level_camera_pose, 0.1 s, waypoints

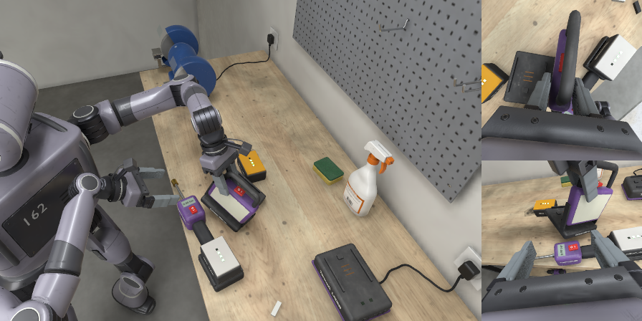R -195 725 586, 75 49 43, 50 -1 -87, 94. L -26 738 602, 25 95 -19, -58 -1 -81, 38. Camera 920, 1 73 69, 100 -1 0
R451681397575549543550499413094 L494685400525595481442499419038

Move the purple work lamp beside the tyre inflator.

R451681396 L492690395525595481441499420028
